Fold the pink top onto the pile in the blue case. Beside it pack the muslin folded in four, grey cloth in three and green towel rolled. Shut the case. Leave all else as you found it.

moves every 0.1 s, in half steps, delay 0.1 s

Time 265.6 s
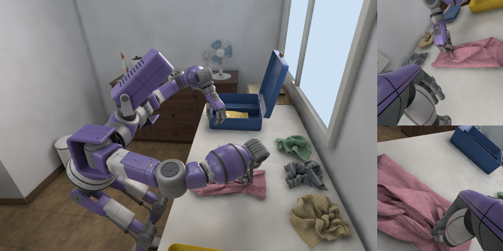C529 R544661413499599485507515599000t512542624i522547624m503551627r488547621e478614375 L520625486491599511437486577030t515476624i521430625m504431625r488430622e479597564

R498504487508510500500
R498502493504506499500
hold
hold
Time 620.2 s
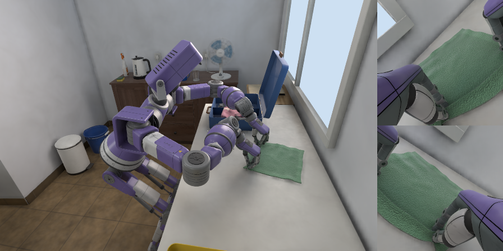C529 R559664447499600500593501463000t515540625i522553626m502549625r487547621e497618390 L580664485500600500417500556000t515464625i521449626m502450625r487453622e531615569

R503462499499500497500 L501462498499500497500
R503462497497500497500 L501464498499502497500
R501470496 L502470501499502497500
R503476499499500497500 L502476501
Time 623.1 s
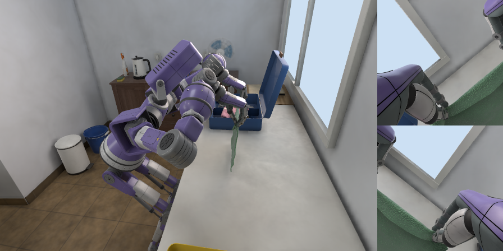C529 R541604441513599497599487489000t516540625i522553626m502549625r487547621e484591381 L550604483513599497406513531000t514464625i521449626m501450625r487453622e528583564

L500500500
hold
hold
hold
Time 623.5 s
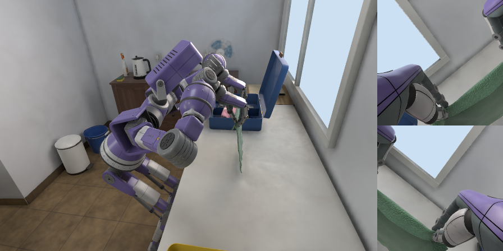C529 R541604441512599497599488489000t516540625i522553626m502549625r487547621e484591381 L550604483513599497406513531000t514464625i521448626m501450625r487453622e528583564

hold
hold
hold
hold
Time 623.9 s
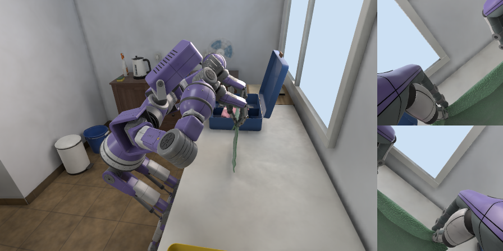C529 R541604441512599497599488489000t516540625i522553626m502549625r487547621e484591381 L550604483513599497406513531000t514464625i521448626m501450625r487453622e528583564

hold
hold
hold
hold
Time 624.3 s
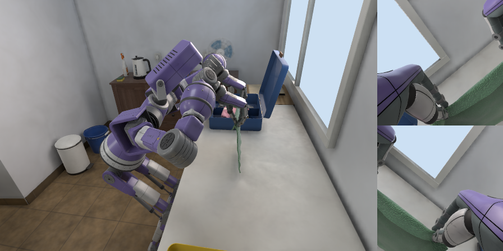C529 R541604441512599497599488489000t516540625i522553626m502549625r487547621e484591381 L550604483513599497406513531000t514464625i521448626m501450625r487453622e528583564

hold
hold
hold
hold
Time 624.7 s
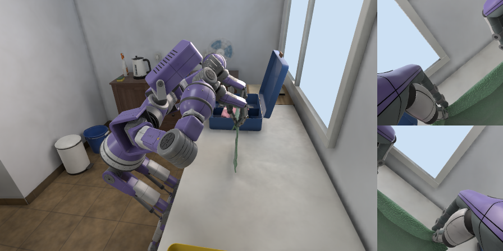C529 R541604441512599497599488489000t516540625i522553626m502549625r487547621e484591381 L550604483513599497406513531000t514464625i521448626m501450625r487453622e528583564

hold
hold
hold
hold
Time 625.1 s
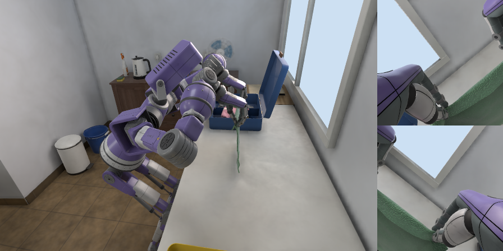C529 R541604441512599497599488489000t516540625i522553626m502549625r487547621e484591381 L550604483513599497406513531000t514464625i521448626m501450625r487453622e528583564

hold
hold
hold
hold
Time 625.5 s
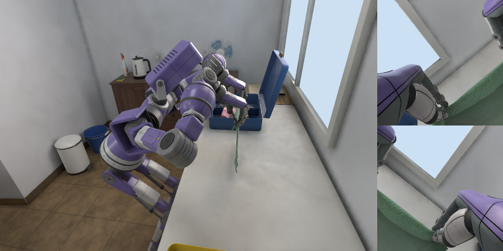C529 R541604441512599497599488489000t516540625i522553626m502549625r487547621e484591381 L550604483513599497406513531000t514464625i521448626m501450625r487453622e528583564

hold
hold
hold
hold
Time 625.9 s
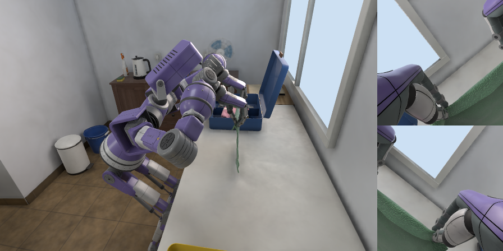C529 R541604441512599497599488489000t516540625i522553626m502549625r487547621e484591381 L550604483513599497406513531000t514464625i521448626m501450625r487453622e528583564

hold
hold
hold
hold
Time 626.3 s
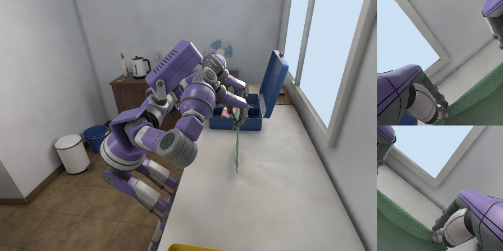C529 R541604441512599497599488489000t516540625i522553626m502549625r487547621e484591381 L550604483513599497406513531000t514464625i521448626m501450625r487453622e528583564

hold
hold
hold
hold
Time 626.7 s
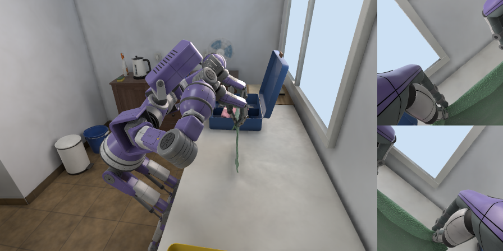C529 R541604441512599497599488489000t516540625i522553626m502549625r487547621e484591381 L550604483513599497406513531000t514464625i521448626m501450625r487453622e528583564

hold
hold
hold
hold
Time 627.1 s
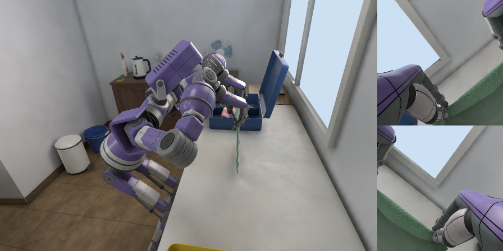C529 R541604441512599497599488489000t516540625i522553626m502549625r487547621e484591381 L550604483513599497406513531000t514464625i521448626m501450625r487453622e528583564

hold
hold
hold
hold
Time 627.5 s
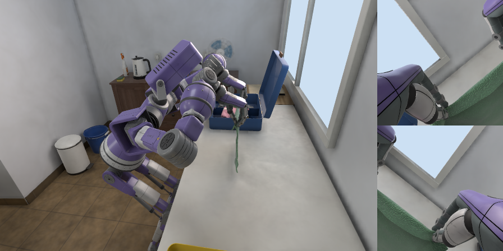C529 R541604441512599497599488489000t516540625i522553626m502549625r487547621e484591381 L550604483513599497406513531000t514464625i521448626m501450625r487453622e528583564

hold
hold
hold
hold
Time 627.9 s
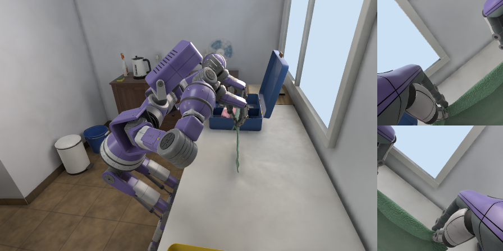C529 R541604441512599497599488489000t516540625i522553626m502549625r487547621e484591381 L550604483513599497406513531000t514464625i521448626m501450625r487453622e528583564

hold
hold
hold
hold
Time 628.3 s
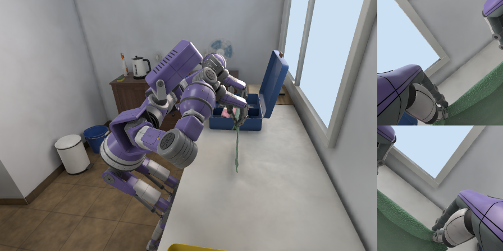C529 R541604441512599497599488489000t516540625i522553626m502549625r487547621e484591381 L550604483513599497406513531000t514464625i521448626m501450625r487453622e528583564

hold
hold
B497498500
B489492500
B479484500
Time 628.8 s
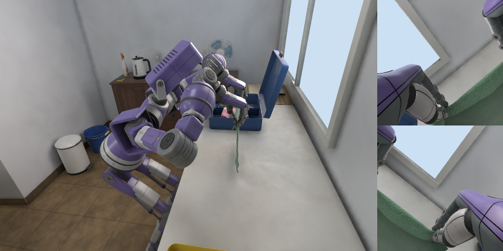C529 R541604440512599497599488489000t516540625i522553626m502549625r487547621e482591381 L550604483513599497406513531000t514464625i521448626m501450625r487453622e527583563

B468477499
B460472499
B456468499
B456468499
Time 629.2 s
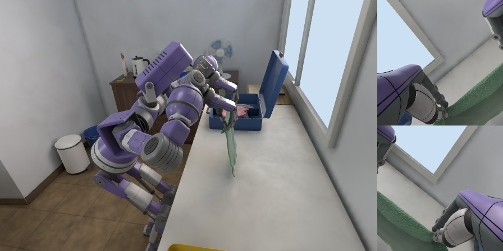C529 R527604435512599497599488489000t516540625i522553626m502549625r487547621e470591375 L537604477513599497406513531000t514464625i521448626m501450625r487453622e515583558

B460471499
B467476499
B477483499
B488491499
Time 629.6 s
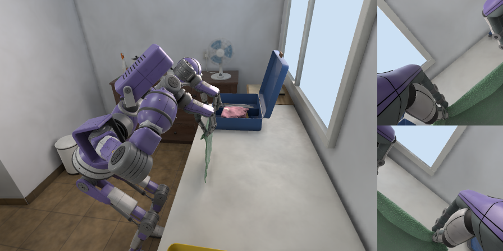C529 R506603425512599497599488489000t516540625i522553626m502549625r487547621e448591366 L515604468513599497406513532000t514464625i521448626m501450625r487453622e494583549

hold
hold
hold
hold
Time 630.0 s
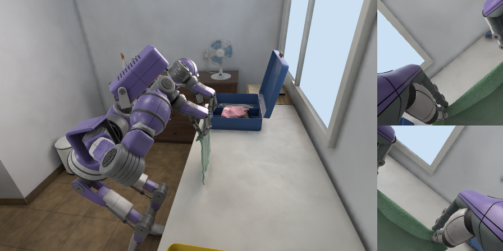C529 R505604425512599497599488489000t516540625i522553626m502549625r487547621e447591366 L514604467513599497406513532000t514464625i521448626m501450625r487453622e493583548

hold
hold
hold
hold
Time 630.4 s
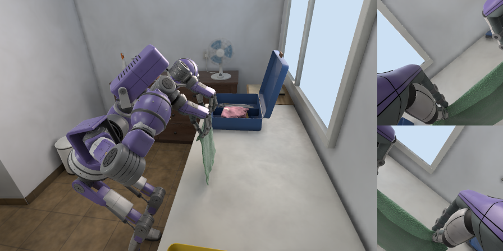C529 R505604424512599497599488489000t516540625i522553626m502549625r487547621e447591366 L514604467513599497406513532000t514464625i521448626m501450625r487453622e493583548

R498494499e508508502 L498494499e507508492
R498480499e522514511 L498480499e519522481
R499464502e530510518 L500464500e522522471
R501452503e532504525 L500454500e521518467
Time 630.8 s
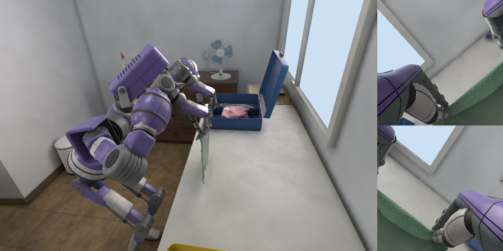C529 R504601424512599497599488489000t516540625i522553626m502549625r487547621e451592368 L514601467513599497406513532000t514464625i521448626m501450625r487453622e496586545

R500454500e528500523 L499454502e516512467
R501460498e523498522 L500460500e512506468
R503476499e517504518 L503476499e509510471
Re511508512 Le508516482
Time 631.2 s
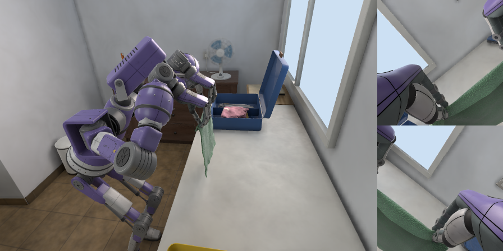C529 R504591424512599497599488489000t516540625i522553626m502549625r487547621e456592372 L514592467513599497406513532000t514464625i521448626m501450625r487453622e498588538

hold
hold
hold
hold
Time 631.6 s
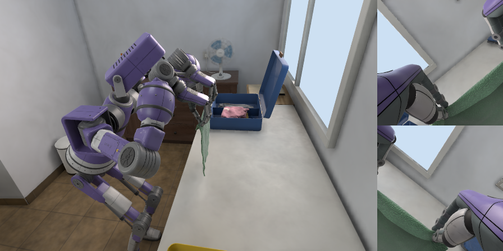C529 R505591424512599497599488489000t516540625i522553626m502549625r487547621e456593373 L514592467513599497406513532000t514464625i521448626m501450625r487453622e499589537

R500500500
hold
hold
hold
